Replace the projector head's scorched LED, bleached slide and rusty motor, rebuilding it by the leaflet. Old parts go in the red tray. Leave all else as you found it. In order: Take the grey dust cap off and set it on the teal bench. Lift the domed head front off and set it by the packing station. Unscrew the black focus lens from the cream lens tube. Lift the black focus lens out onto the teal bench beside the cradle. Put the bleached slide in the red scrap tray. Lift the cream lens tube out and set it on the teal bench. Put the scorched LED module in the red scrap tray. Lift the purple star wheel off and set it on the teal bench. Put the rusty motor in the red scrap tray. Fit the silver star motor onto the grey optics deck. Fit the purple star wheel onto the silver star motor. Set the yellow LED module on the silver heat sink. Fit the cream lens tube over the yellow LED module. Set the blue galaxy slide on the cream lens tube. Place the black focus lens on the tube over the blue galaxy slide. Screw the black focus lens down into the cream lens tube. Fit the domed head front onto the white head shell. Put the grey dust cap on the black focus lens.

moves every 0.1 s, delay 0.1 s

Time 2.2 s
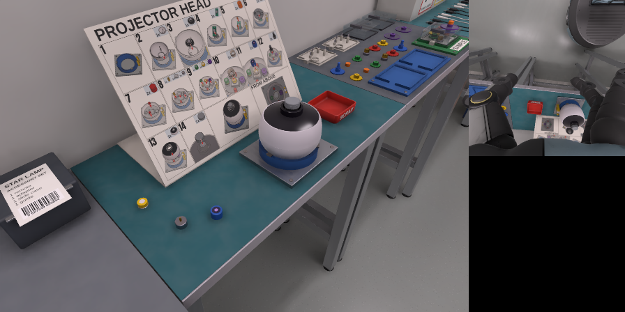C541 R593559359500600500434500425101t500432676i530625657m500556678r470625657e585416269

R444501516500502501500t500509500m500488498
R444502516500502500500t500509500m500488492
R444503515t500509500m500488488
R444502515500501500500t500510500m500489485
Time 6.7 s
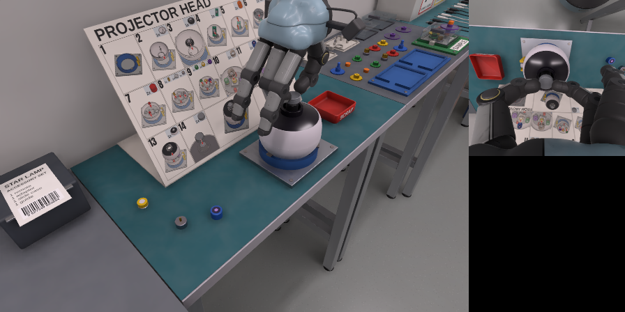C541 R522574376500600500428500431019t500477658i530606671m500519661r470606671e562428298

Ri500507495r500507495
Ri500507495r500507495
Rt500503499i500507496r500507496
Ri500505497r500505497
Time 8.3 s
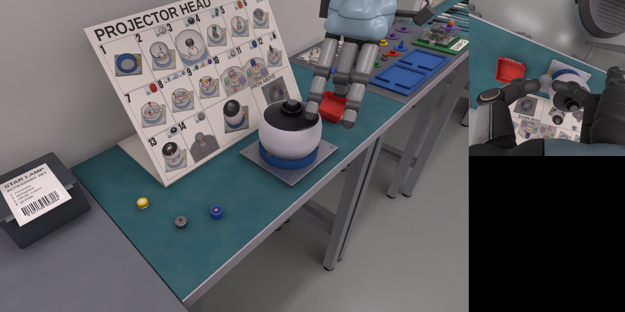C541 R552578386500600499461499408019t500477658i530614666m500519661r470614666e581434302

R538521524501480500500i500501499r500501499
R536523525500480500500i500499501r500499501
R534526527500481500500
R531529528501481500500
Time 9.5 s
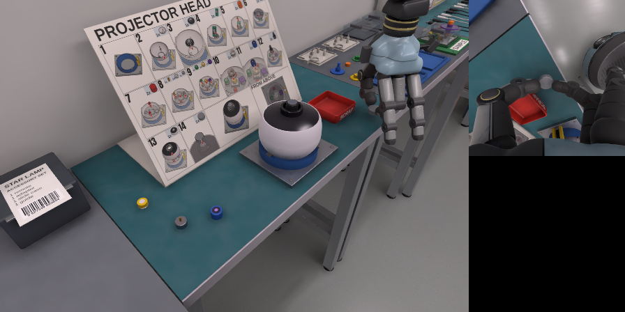C541 R576603407500600500518500402019t500477658i530613666m500519661r470613666e606462320

R500500500
R500505500e503504502
R499509500e506508503
R499511500e508510503
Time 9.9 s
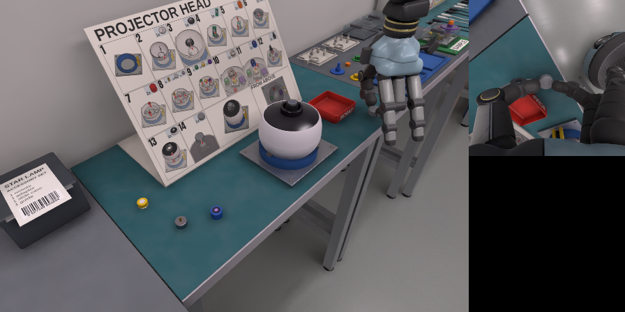C541 R576605407500600500518500402019t500477658i530613666m500519661r470613666e608464321

R500508500t500502499m500495497e507509502
R500504500t500501500m500498499e505505501
Rt500499500m500501500e502502501
hold
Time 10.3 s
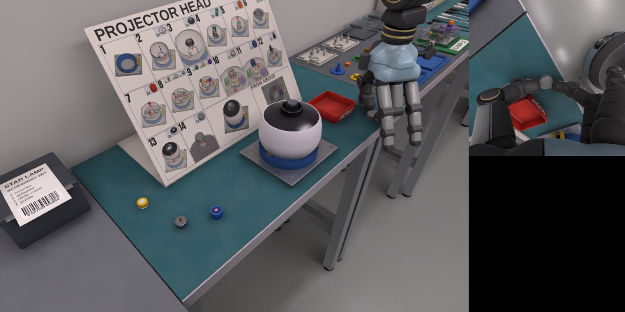C541 R576607407500600500518500402019t500476658i530613666m500519660r470613666e610466322

Rt500498500m500502500
hold
Rt500495500m500504500
Rt500492501i500504497m500507500r500504497
Rt500491501i500507494m500506500r500507494
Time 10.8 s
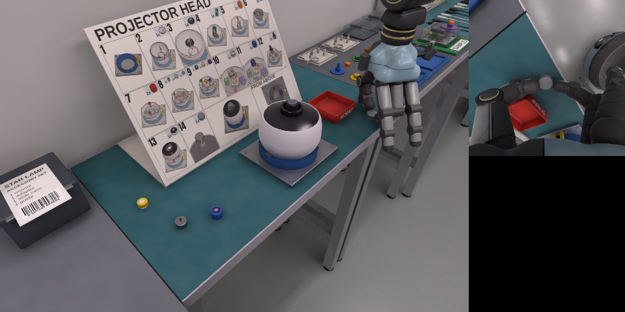C541 R576607407500600500518500402026t500474657i530614666m500523661r470614666e610466322

Ri500509493r500509493
Rt500494501i500507494r500507494
Ri500505496r500505496
Rt500497502
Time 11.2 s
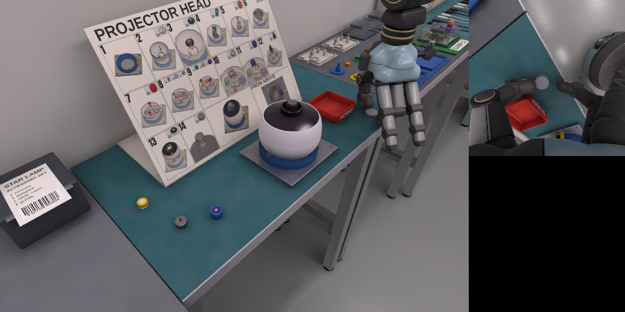C541 R576607407500600500518500402036t500468657i530622660m500527661r470622660e610466322

Ri500504496r500504496
Rt500499502i500503497r500503497
Rt500500502
Ri500503497r500503497
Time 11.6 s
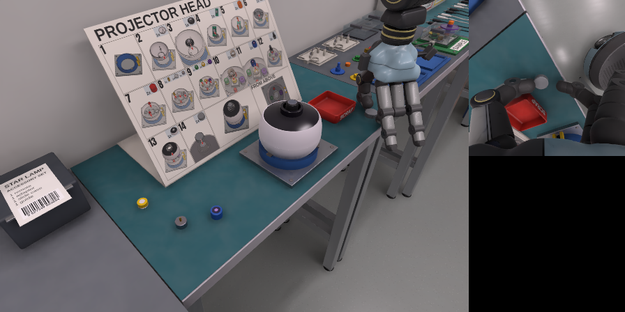C541 R576607407500600500518500402036t500467658i530622659m500527661r470622659e610466322

R500499500t500497501m500503499
R499494499t500493501m500506500
R499487499t500488506m500509502
R498480497500502499500t500484512m500511508
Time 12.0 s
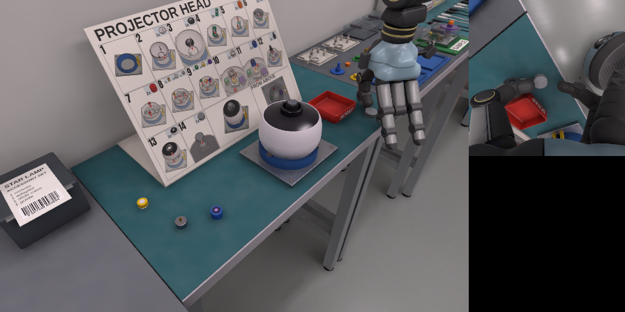C541 R576605407500600500518500402046t500463660i530622659m500532661r470622659e609465321

R497475495500504499500t500483515m500512513
R492469490500509500500t500485513m500512515
R487465484500514501500t500489508m500511510
R480464478500517500500t500493503m500510505
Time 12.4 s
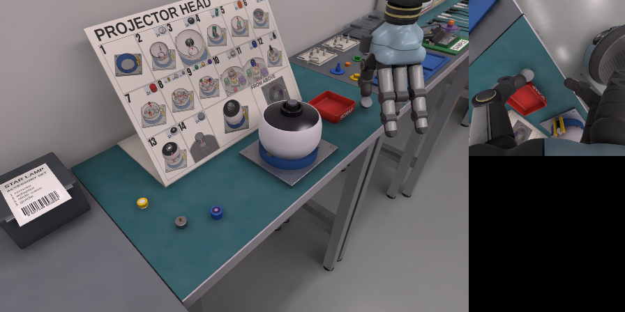C541 R573593403500600500506500400080t500444676i530622659m500547676r470622659e606455315

R474466474500518500500t500495500m500510502
R468469473499519500500t500495498m500511501
R466472473499519500500t500496497
R462476475499519500500e475475482
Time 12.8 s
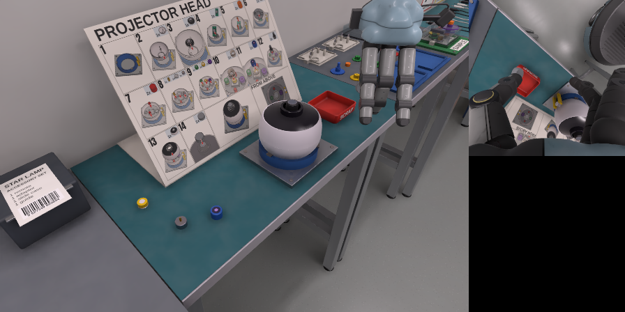C541 R561580392500600501479501402098t500437675i530622659m500559678r470622659e596441306

R460479476500519500500t500498498e475478484
R458482478500519500500
R455484480499519500500t500498500
R453487483499518501500t500499501
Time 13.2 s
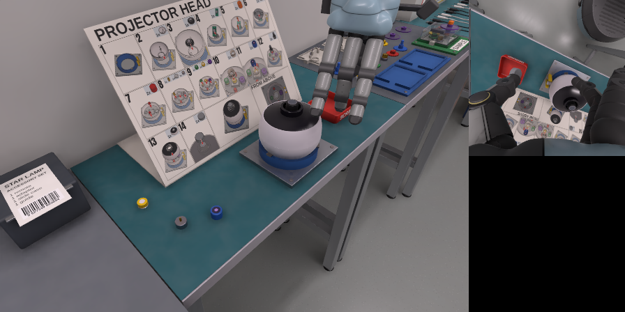C541 R544572382501600501453501412101t500436674i530622659m500561678r470622659e585432300

R452490486500518501500
R454497488500517500500t500500502
R459503491500516500500
R473509495499512500500
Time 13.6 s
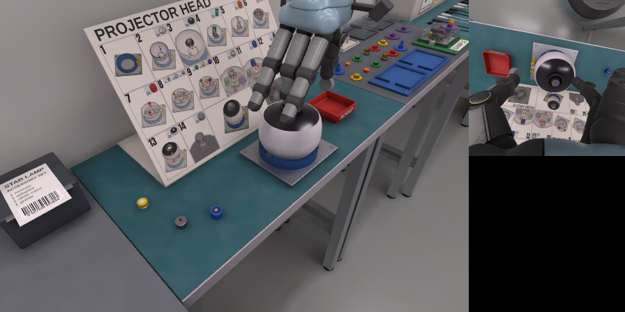C541 R526570377501600501433501426102t500435675i530622659m500561678r470622659e573429299

R487510498499507500500t500501501
R496508500500503501500
R499503500
hold
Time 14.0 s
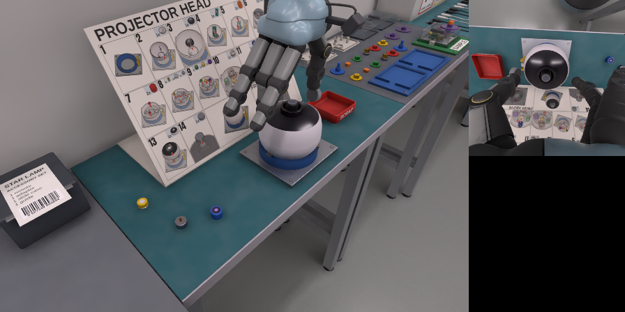C541 R522574377500600500427500431102t500436676i530622659m500561678r470622659e570431301

hold
hold
Rt500496501i500499500m500504501r500499500
Rt500488503i500490508m500513502r500490508
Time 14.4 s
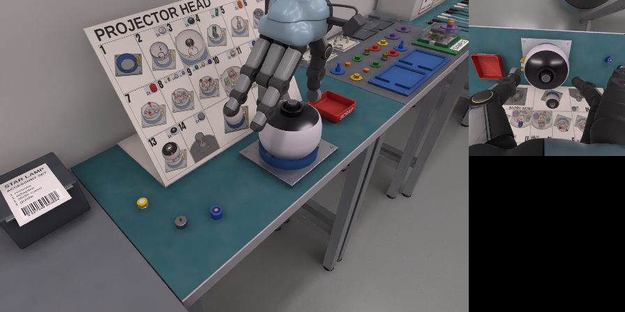C541 R522573377500600500428500431103t500435676i530621660m500561679r470621660e570431301

Rt500478501i500477514m500518501r500477514
Rt500476499i500479513m500525499r500479513
Rt500482498
Ri500489505r500489505
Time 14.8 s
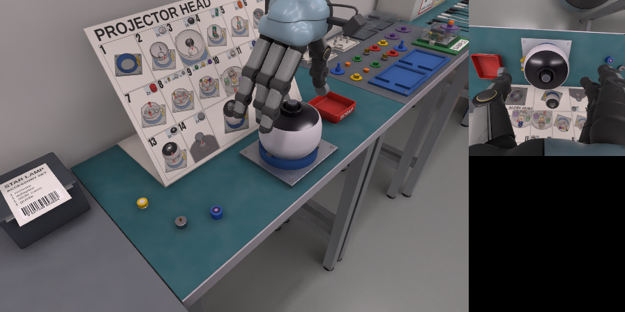C541 R522573377500600500428500431152t500411677i530599675m500587679r470599675e570431301

Rt500494498i500492503r500492503
hold
hold
R500505500t500499499i500498500m500498500r500498500
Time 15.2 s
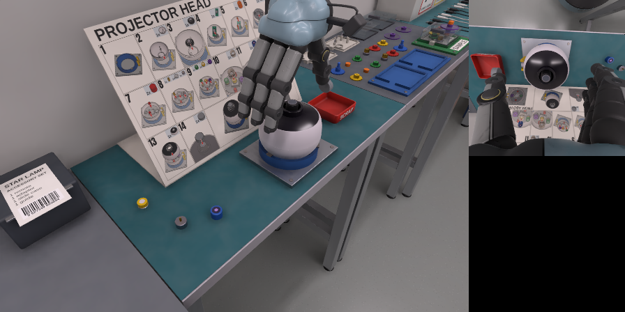C541 R522573377500600500428500431152t500406676i530591678m500590678r470591678e570431301

R500511500t500501500i500495500m500495500r500495500
R500519500i500492500m500492500r500492500
R500524500i500490500m500490500r500490500
R500525500t500504502i500501500m500501500r500501500
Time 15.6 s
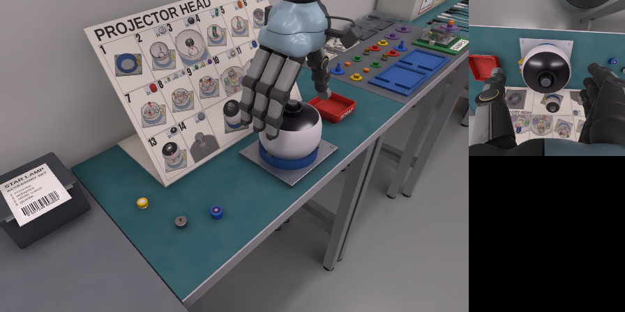C541 R522580377500600500428500431151t500407676i530582678m500582679r470582678e570433304

R500523500t500513505i500499502m500499502r500499502
R500517500t500525507i500494503m500494503r500494503
R500511500500501500500t500527507i500488504m500489504r500488504
R500505500t500522505i500489503m500490503r500489503
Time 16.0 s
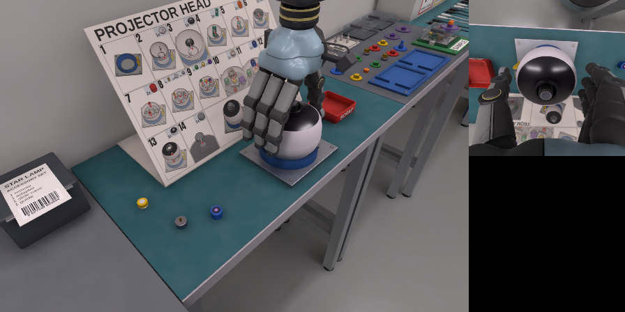C541 R522588377500600500427500431128t500426682i530577681m500577681r470577681e569437309

R500501500500499500500t500517503i500492502m500492502r500492502
R499500499500499500500t500515502i500495501r500495501
Rt500514502
hold
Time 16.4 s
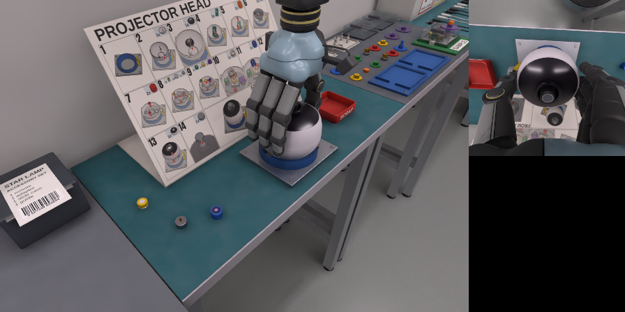C541 R523588377501600500427501431117t500432683i530570683m500572683r470570683e569437309

Rr500499500
Ri500499500
hold
hold
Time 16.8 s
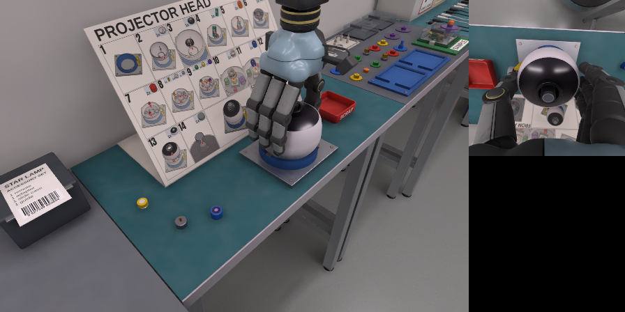C541 R523588377501600500427501431117t500432683i530569683m500573683r470569683e568437309

hold
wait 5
R497497497
R497493497
R497489498
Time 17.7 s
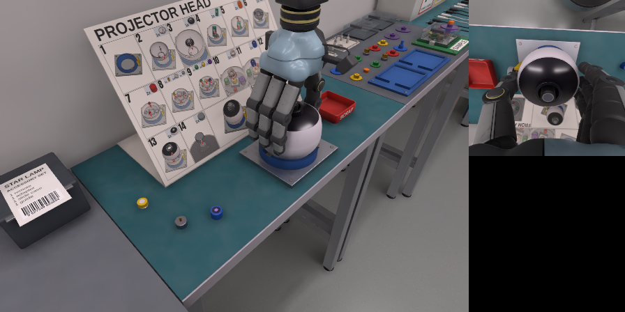C541 R523587377500600500428500431117t500432683i530569683m500572683r470569683e569437308

R497486498
R497486498
R497488498
hold
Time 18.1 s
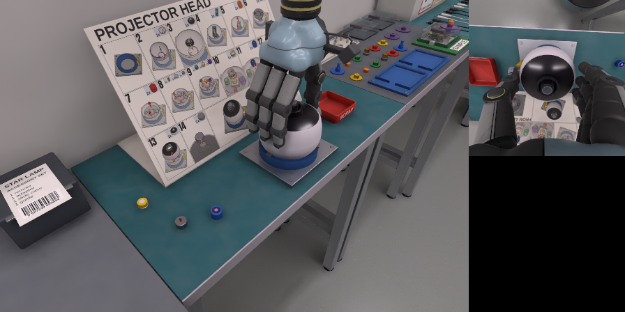C541 R523583377500600500428500431112t500434684i530569683m500570683r470569683e569434306

R498497499
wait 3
R500500500
hold
Rt500509501
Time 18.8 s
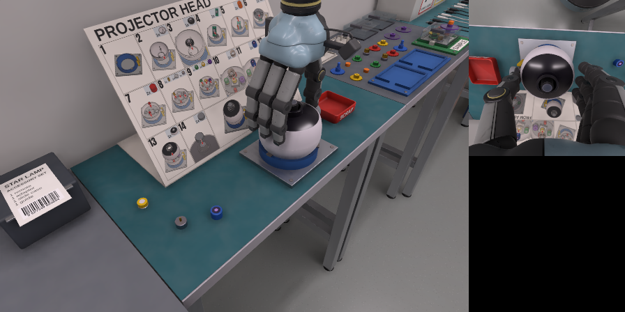C541 R523582377500600500427500431110t500437684i530569683m500570683r470569683e569434305

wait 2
R497499497t500505501i500501500m500501500r500501500
R496498496t500503501i500502500r500502500
R496498496t500507501i500501500m500499500r500501500
Rt500509501i500499500r500499500
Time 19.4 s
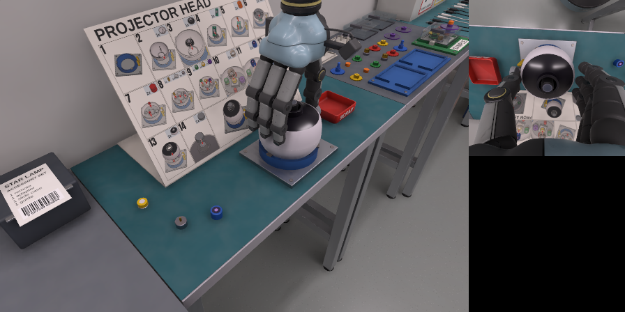C541 R522582377500600500428500431113t500434684i530570683m500570683r470570683e569434305

hold
Rt500510501
Rt500510501
hold
hold
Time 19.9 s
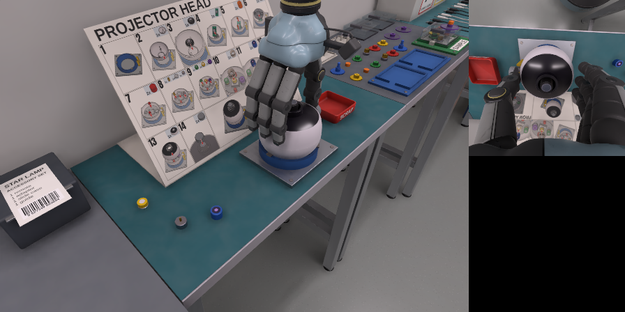C541 R523582377500600500428500431111t500435684i530569683m500569683r470569683e569434305

hold
hold
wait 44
R500500500
hold
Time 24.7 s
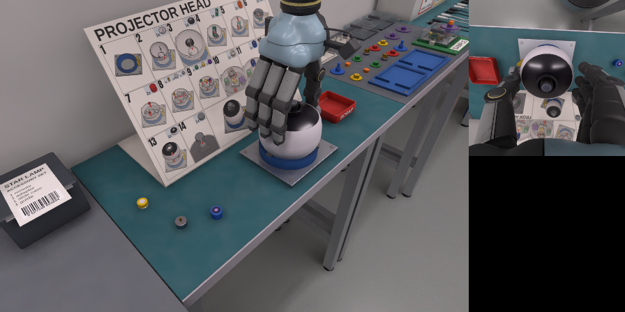C541 R523582377500600500428500431111t500435684i530569683m500569683r470569683e569434305

hold
R498499498
hold
R500500500500500500500
hold
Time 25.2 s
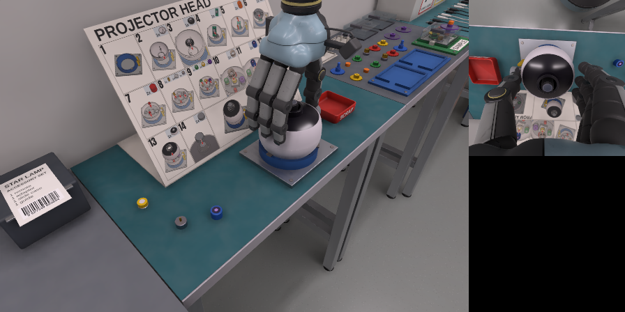C541 R523582377500600500428500431109t500437684i530569683m500569683r470569683e569434305

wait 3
R497499497t500501500i500503500m500503500r500503500
R496499496t500486497i500512498m500512498r500512498
R496499496t500473493i500519496m500519496r500519496
Rt500472492i500518495m500518495r500518495
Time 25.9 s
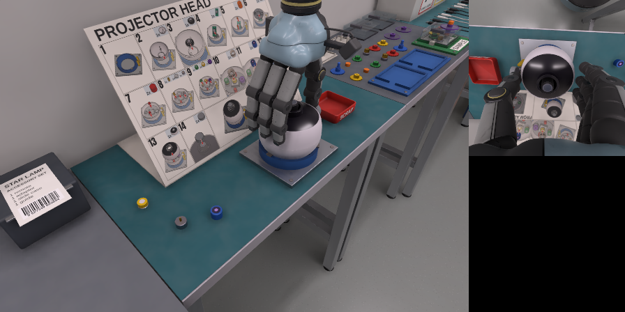C541 R522582377500600500428500431120t500432683i530575682m500575683r470575682e569434305

Rt500475490
R500499500t500482492
Rt500487493
hold
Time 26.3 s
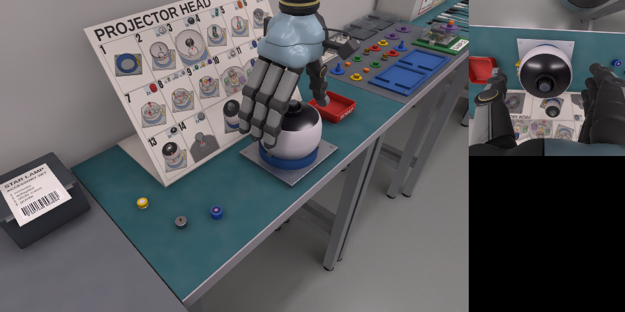C541 R522581376500600500428500431152t500404674i530589678m500590678r470590678e569434305

R500496500t500496498i500501500r500501500
R500490500t500499500
R500480500t500502501
R500471500t500504502
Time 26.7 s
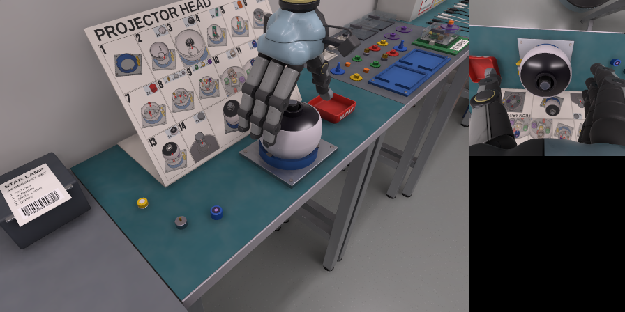C541 R522579376500600500428500431152t500399671i530591678m500590678r470591678e569432303

R499464500t500506503
R500464499t500506503
R501470500t500506503
R500479500
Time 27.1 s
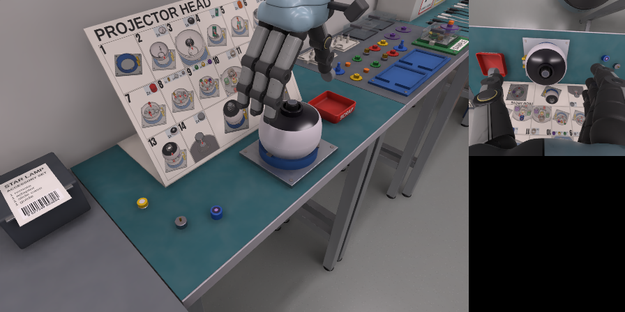C541 R522565376500600500428500431152t500404674i530591678m500590678r470591678e570426295

R499489500t500504502
R500496500
hold
hold
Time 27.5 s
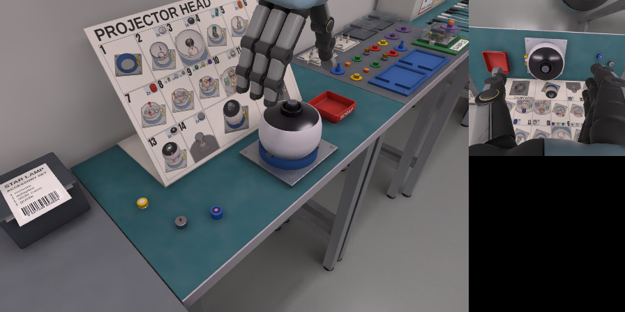C541 R522561376500600500428500431152t500408676i530591678m500590678r470591678e570426293

Rt500499500
Ri500503499r500503499
Ri500513494r500513494
Ri500517491r500517491
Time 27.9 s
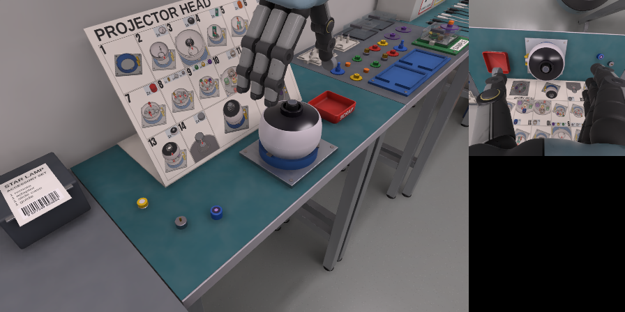C541 R522561376500600500428500431152t500407676i530592678m500590678r470592678e570426294

Ri500529481r500528482
Rr500523484
Ri500517487r500517487
Ri500506495r500508494
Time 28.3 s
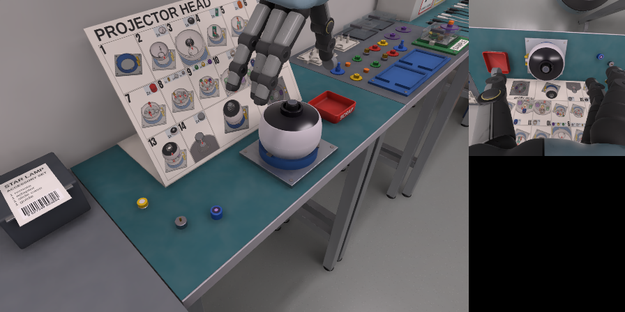C541 R522561376500600500428500431152t500407676i530620661m500590678r470620661e570426294

Ri500503498
hold
R498500497500501500500m500497500
R495500491500503500500m500493500
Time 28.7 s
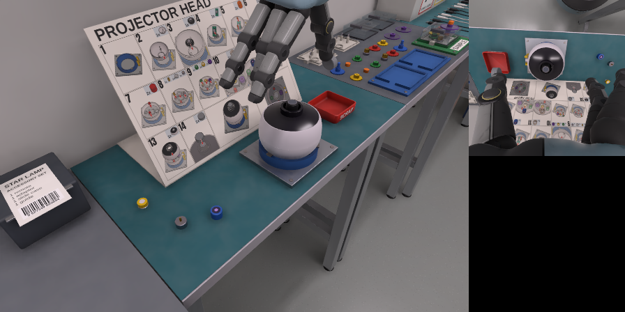C541 R522561376500600500427500431152t500408676i530624657m500590678r470625657e570425293

R491500485500505500500m500490500
R489500480500507500500m500490500
R488501477500508500500m500490500
R488501476500508501500m500489500
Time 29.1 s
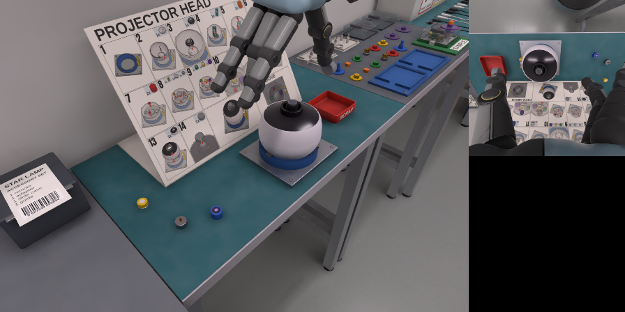C541 R519561370500600500422500437147t500408676i530624657m500578679r470625657e567423289

R487501476500508501500m500489499
R487502476499508500500m500489500
R488503478499508500500m500490500
R489505479500509500500m500489500
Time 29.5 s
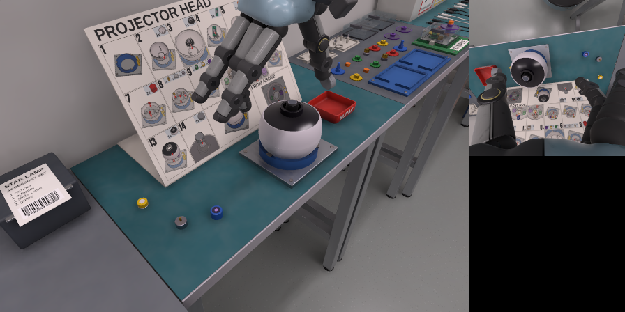C541 R514562360500600500415500447134t500408676i530624657m500565678r470625657e563420284

R491507482500509500500m500489500
R492510485500509500500m500489500
R494514489499509500500m500489499
R496517493500509500500m500488494
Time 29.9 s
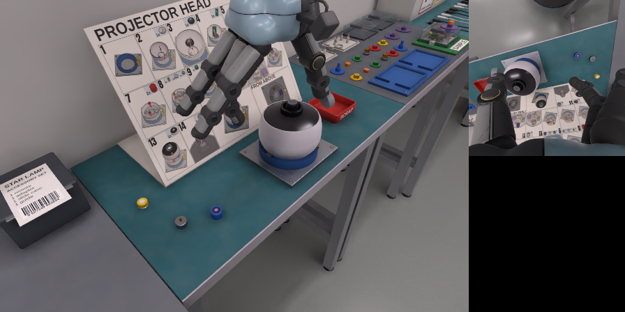C541 R510565353500600500409500458122t500408676i530624657m500553678r470625657e560419282

R498520496500509500500m500488489
R500522498500510500500m500489485
R501523500500510500500m500490487
R501524501500510501500m500490492
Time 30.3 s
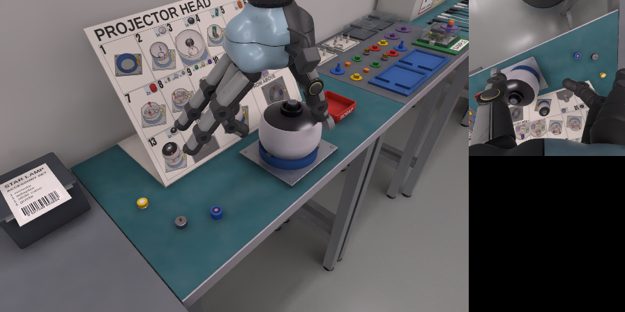C541 R509574351500600500404500472106t500408676i530624657m500537665r470625657e557422287

R501524502500509501500t500501500m500501501
R502524502500509500500t500504501i500498502m500500502r500498501
R502524502500510500500t500507502i500493506m500498501r500494505e494511516
R501525501500510500500t500508503i500493506m500494499r500492507e494511516
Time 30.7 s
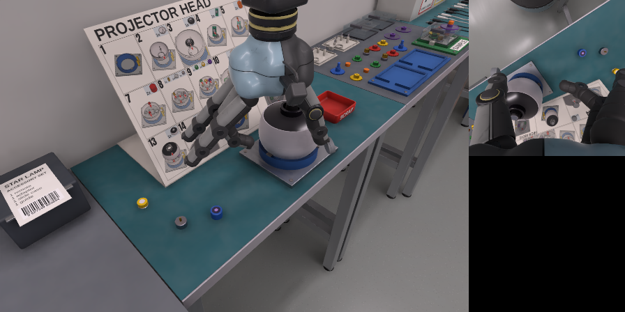C541 R510584352500600499401500485101t500410677i530624658m500534663r470623658e554426294

R502525501501510500500i500492506r500492506e492511516
R501525501501509500500i500492506r500492506
R501523501500508500500i500492506r500492506
R501522501500505500500i500492505r500492505
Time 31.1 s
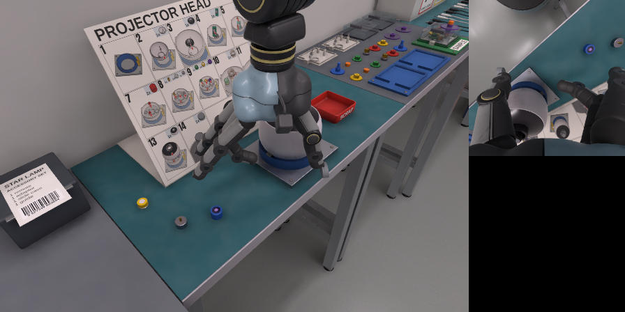C541 R510594353499600500400499499089t500416679i530614665m500528662r470614666e551431301

R500519501i500492505r500492505
R500516500i500492505r500492505
R500511500i500492505r500492505
Ri500492504r500492504
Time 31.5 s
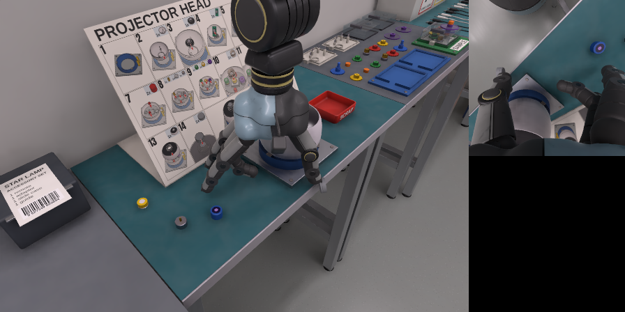C541 R511602353500600499400500502089t500415679i530605672m500528662r470605672e549434305

Ri500495502r500496502
Ri500497501r500498501
Ri500496502r500497501
Rr500497501
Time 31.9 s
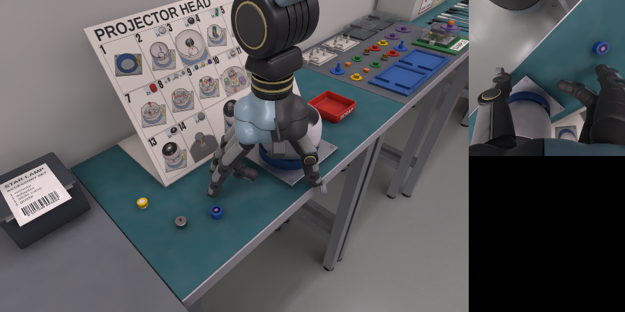C541 R511602353500600500400500502090t500415679i530598675m500528662r470599675e548434305

hold
Rr500498501
hold
hold
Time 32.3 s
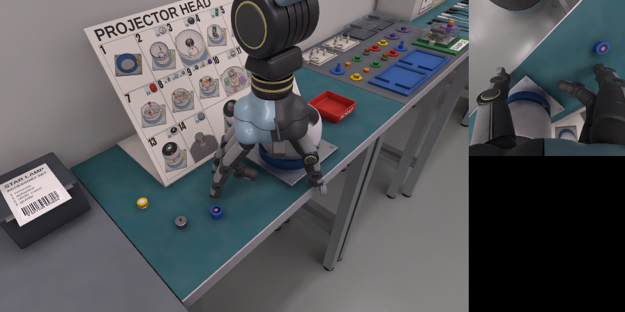C541 R511602353500600500400500502091t500414679i530595677m500528662r470595677e548434305

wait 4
R500496500
R500490500
R500484500
R499481500
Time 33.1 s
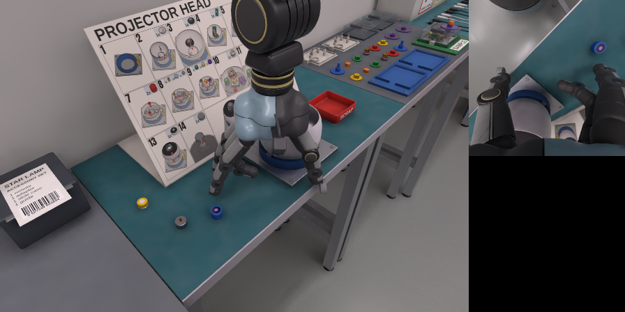C541 R511600353500600500400500502090t500415679i530595677m500528662r470595677e549433304

R499480500
R498482499
R491487498500498500500
R483494496500496500500
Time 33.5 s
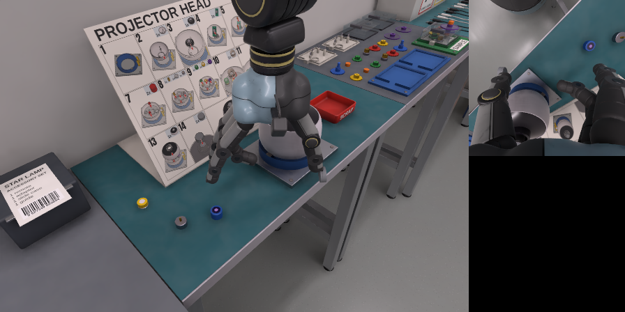C541 R509592353499600500400499501089t500416679i530595677m500528662r470595677e551429298

R476499495500494500500
R474500494500494500500
R474500494500494500500
R475500495500494500500
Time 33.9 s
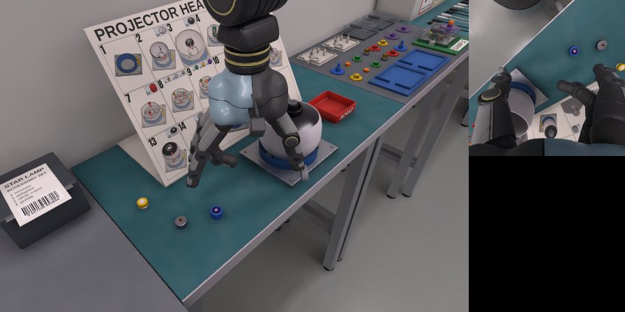C541 R499591350500600500400500493089t500416679i530595677m500528662r470595677e546429298

R479501496500494500500
R485501497500496500500
R492500498500498500500
hold
